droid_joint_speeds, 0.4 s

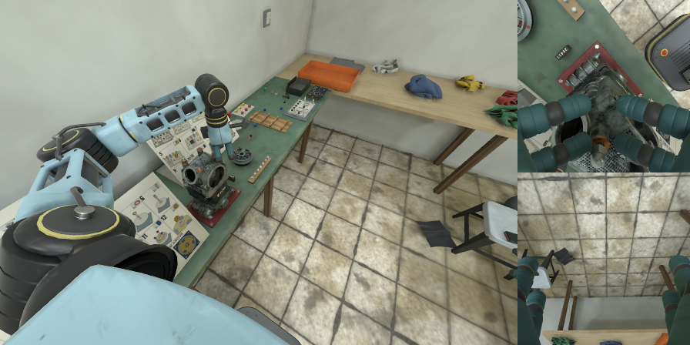R joints -13 91 31 128 90 -88 -51, 420 -341 1137, 34 0 -94, 0 100 0, 112, tips 19 -66 131, 19 66 131, -19 66 131, -19 -66 131. L joints 48 70 -43 103 79 -100 75, 450 378 1022, -1 0 -100, -67 -75 1, 18, tips 19 17 109, 19 -17 109, -19 -17 109, -19 17 109. Torso joints 768. Base. Head 31 49. Camera 121 40 1465, 56 34 -75, 52 -85 0

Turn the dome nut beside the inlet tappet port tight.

[0.00, 0.00, 0.00, -0.01, 0.00, 0.00, -0.01, 0.00, 0.000, 0.000, 0.000, 0.000, 0.000, 0.000, 0.000, 0.000, 0.000, 0.000, 0.000, 0.000, 0.01, -0.01, 0.00, -0.01, -0.01, -0.01, 0.00, 0.85, 0.000, 0.000, 0.000, 0.000, 0.000, 0.000, 0.000, 0.000, 0.000, 0.000, 0.000, 0.000, 0.000, 0.000, 0.000, 0.000, 0.00, 0.00]
